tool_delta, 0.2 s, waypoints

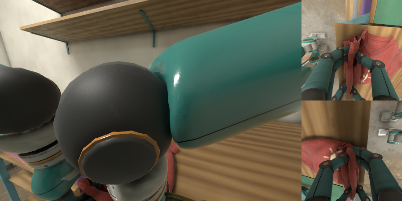R 0 254 126, 8 96 25, -28 27 -92, 0, tips 0 -8 144, 12 8 147, -12 8 147. L -132 253 169, 8 96 25, 28 -27 92, 2, tips 0 11 145, 12 -8 147, -12 -9 147. Base. Head 18 14. Camera 285, 0 24 97, 100 0 0

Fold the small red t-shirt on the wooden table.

R500502505500500500500t500524486i500477488m500480489 L500497504500500500498t500474485i500522488m500523487 B500500500
